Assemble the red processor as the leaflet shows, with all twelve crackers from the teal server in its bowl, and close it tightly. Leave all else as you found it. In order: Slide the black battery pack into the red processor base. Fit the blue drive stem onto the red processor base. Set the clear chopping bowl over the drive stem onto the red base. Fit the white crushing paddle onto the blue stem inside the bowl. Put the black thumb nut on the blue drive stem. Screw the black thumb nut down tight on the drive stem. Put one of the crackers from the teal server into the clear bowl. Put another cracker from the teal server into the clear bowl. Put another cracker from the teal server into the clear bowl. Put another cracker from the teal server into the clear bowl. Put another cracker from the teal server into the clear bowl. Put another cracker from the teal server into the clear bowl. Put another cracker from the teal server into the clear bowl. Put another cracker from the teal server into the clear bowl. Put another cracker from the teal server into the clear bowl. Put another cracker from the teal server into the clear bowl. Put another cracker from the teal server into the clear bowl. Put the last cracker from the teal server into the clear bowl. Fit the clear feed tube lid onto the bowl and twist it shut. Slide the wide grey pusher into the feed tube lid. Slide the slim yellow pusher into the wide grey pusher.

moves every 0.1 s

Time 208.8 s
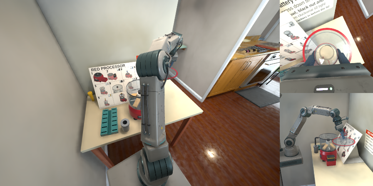C541 R551584424501593538600499498066e509534328

R475499445
R468499449
R462499454
R456498459
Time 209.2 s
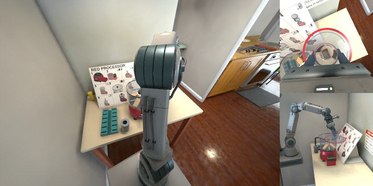C540 R537584405502593538600499498066e508523302

R451498464499500501500
R447498469
R446498473
R446498474
